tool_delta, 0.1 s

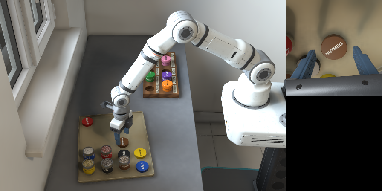R -89 1150 1178, 0 100 0, 46 0 89, 66. Base. Camera 1196, 0 62 79, 100 0 0

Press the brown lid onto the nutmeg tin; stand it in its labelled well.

R501500505500500501500 B500500500
